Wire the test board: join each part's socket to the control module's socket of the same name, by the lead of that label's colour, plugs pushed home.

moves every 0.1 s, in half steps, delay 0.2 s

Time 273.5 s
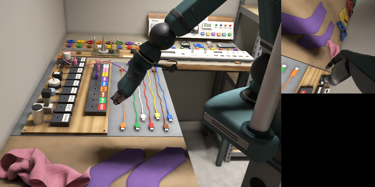C529 R491611437463579549455531416011t515528624i515565626m506543574e590506449

hold
hold
hold
R499500498
hold
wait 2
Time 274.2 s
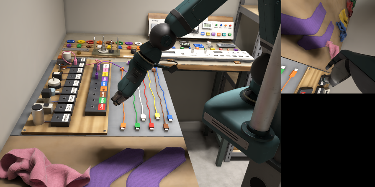C529 R491611436463579549455531416011t515528624i515565626m506543574e590506449

B500500497
B500500486
B500500470
R501498502 B500500455
B500500443
R501500502 B500500434
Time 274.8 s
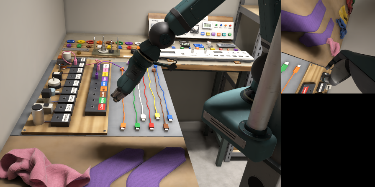C529 R491611446467579552449531420011t515528624i515565626m506543574e590506451

B500500429
B500500427
B500500429
B500500435
B500500444
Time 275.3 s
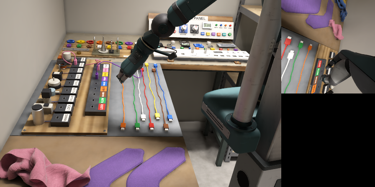C529 R497611479481579559430531436011t515528624i515565626m506543574e594506458

B500500456
B500500470
R499500498 B500500485
B503500497
B511500501
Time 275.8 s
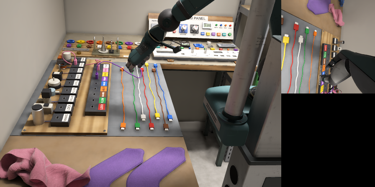C529 R504611496490579561421531447011t515528624i515565626m506543574e597506462

B521500501
R500500504 B531500500
B541500500
B548500500
B555500500
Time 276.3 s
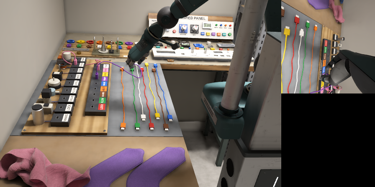C529 R502611509490579561421531447011t515528624i515565626m506543574e596506475

B561500500
B565500500
B567500500
B568500500
B568500500
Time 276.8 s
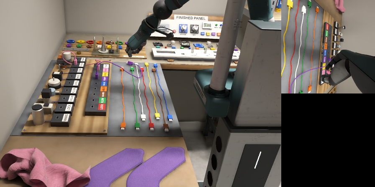C529 R500611538490579561421531447011t515528624i515565626m506543574e594506500

B567500499
B563500499
R501500497500500500500 B558500500
B552500500
B545500500
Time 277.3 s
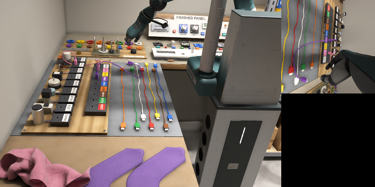C529 R498611577490579561421531447011t515528624i515565626m506543574e592506542

B535500500
B526500500
R501498497 B516500500
B507500500
hold
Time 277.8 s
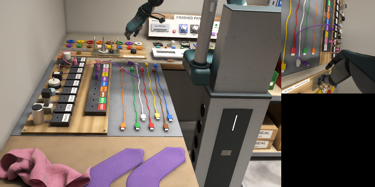C529 R497611594490579561421531447011t515528624i515565626m506543574e591506560

hold
hold
hold
hold
hold
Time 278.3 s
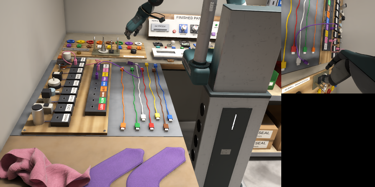C529 R497611594490579561421531447011t515528624i515565626m506543574e591506560

R499548503
R497594503
R493616505
R495606504
R500566500
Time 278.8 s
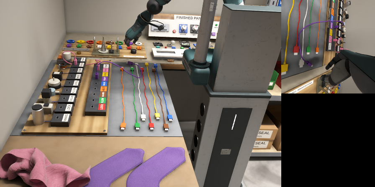C529 R496627595490579561421531447011t515528624i515565626m506543574e579510563

R501522497
R501502497
hold
hold
hold
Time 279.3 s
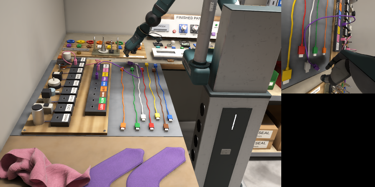C529 R496636595490579561421531447011t515528624i515565626m506543574e573513565

R500498500
R501498502
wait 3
R499522496502500506500
R499542492502498510500
R499542492503498509500
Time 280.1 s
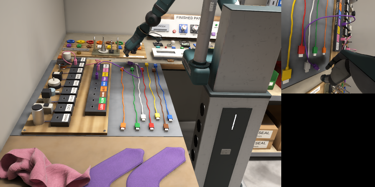C529 R496636595490579561421531447011t515528624i515565626m506543574e573513565

R500532494
R499524496
R499520498501500502500
R500514500
R503510501
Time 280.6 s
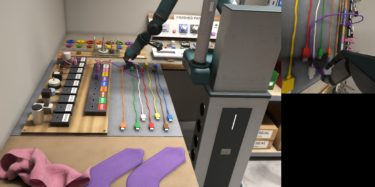C529 R496645594485577562420527447011t515528624i515565626m506543574e566517567

R501506504500502500500
R502504506
R505504507500502500500
R505504507500502500500
R505504507
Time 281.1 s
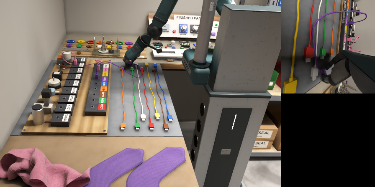C529 R496647595485577562419527447011t515528624i515565626m506543574e564519568

R505504507500502500500
R505504507
hold
R503502503
Ri500500499
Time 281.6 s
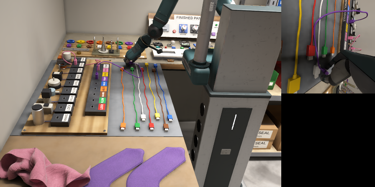C529 R497648596486577563418527449011t515528624i515566626m506543574e564519569

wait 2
Ri500499500
hold
Rt500501500i501500500
R501492502t501505499i501496499m500500499
R500484500501498497500t501510498i502492498m500500497
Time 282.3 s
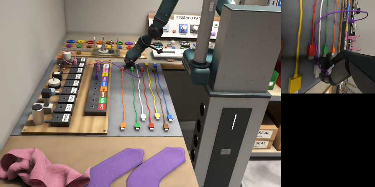C529 R497648596486577563418527449011t515528624i515566625m506543574e564519569

R497474499506490493500t501512496i501489497
R495468498511480490500t500505498i500496499m500500497
R492466496515472484500t499500500m500500497
R490466495517466481500t499491503i499507503m500500502
R494478496512476487500m500500502
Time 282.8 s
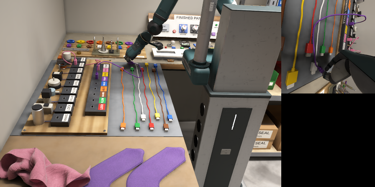C529 R496643596484574565426535442000t516539621i516557623m506543571e568516567

R497490499m500500502
Rm500500502
hold
Rt500499500
hold
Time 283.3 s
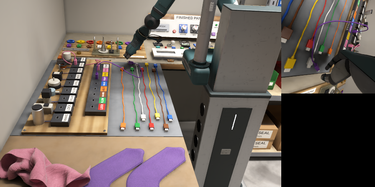C529 R495639596480571568437544436008t515530624i516563626m506543574e570515566

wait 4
R506516498498502501500
R509532497497504499500
R509532497
R505524496498502501500
R503520497
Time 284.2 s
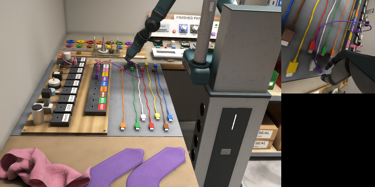C529 R496643595482572567436543436008t515530624i516563626m506543574e568516566

R502518499
R500514500
R501508502500502500500
R501504504495510504500
R501502508491518510500
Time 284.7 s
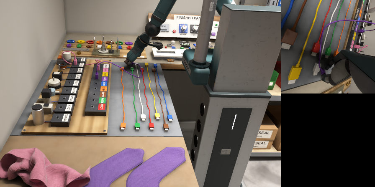C529 R497648595482572567435543437009t515529624i516563626m506543574e564519568

R502502510490522512500
R502502510490522512500i499501500
R503502509488522515500
R503502509489524517500
R503504509488524519500
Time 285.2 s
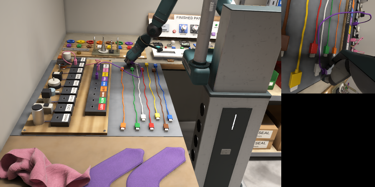C529 R497648597486576563420529447009t515529624i515564626m506543574e564519569

R503504509491522521500
R504502505494512513500
hold
R501500502500500500500
Ri500500499
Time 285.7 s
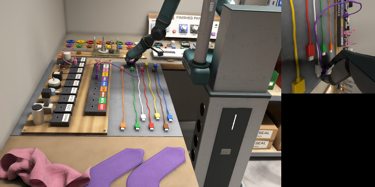C529 R498649598485579560410515458009t515529624i515564626m506543574e563520570

hold
hold
hold
Ri500500501
hold
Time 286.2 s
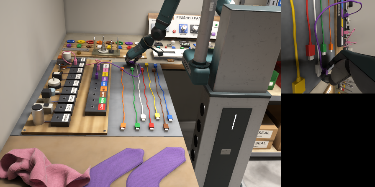C529 R498649598485579560410515458009t515529624i515564625m506543574e563520570

hold
hold
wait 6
Ri500500499
hold
hold
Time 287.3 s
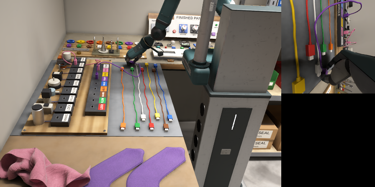C529 R498649598485579560410515458009t515529624i515564626m506543574e563520570

hold
Ri500500501
hold
hold
hold
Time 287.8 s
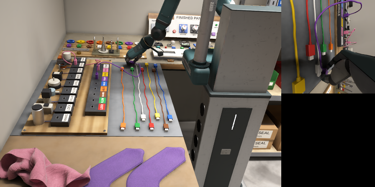C529 R498649598485579560410515458009t515529624i515564625m506543574e563520570

hold
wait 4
Ri499500499
hold
hold
hold
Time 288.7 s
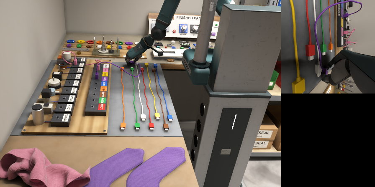C529 R498649598485579560410515458009t515529624i515564625m506543574e563520570

hold
Ri500500501
hold
hold
hold
hold
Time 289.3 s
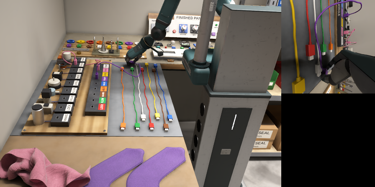C529 R498649598485579560410515458009t515529624i515564626m506543574e563520570

hold
Ri500500499
hold
hold
hold
hold
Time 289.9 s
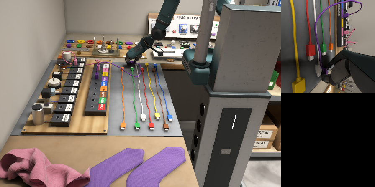C529 R498649598485579560410515458009t515529624i515564625m506543574e563520570

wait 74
R500498500
R500496500
hold
hold
hold
hold
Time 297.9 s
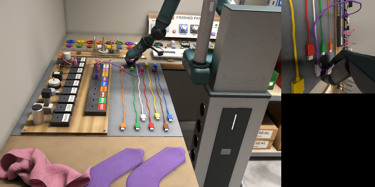C529 R498648598485579560410515458009t515529624i515564625m506543574e564520570

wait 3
R500498500t500504501i502497501
hold
Rt500505500
Rt500508499i502497500
Rt500510498
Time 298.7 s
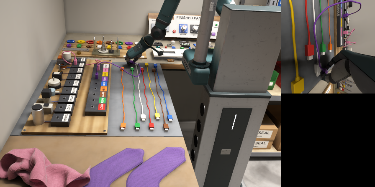C529 R498648598485579560410515458007t515531626i517563626m506543574e564520570

Rt500512497
Rt500512497i502496500
Rt500512497i502496500
hold
hold
